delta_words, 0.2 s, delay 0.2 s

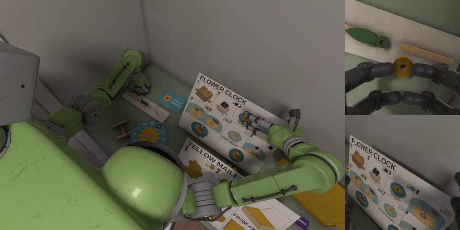R 299 631 329, -3 57 82, 100 0 4, 126, tips 18 -74 147, 18 74 147, -18 74 147, -18 -74 147. L -193 957 668, 0 100 0, -94 0 35, 18, tips 18 17 131, 18 -17 131, -18 -9 128, -18 8 128. Base. Camera 991, -2 88 48, 100 2 0

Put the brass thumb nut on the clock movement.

R right 0i500500500m500500500 L right 5 up 37 near 28 ccw 13 close 15t500494497i500508496m500499500r500500500 B500500500
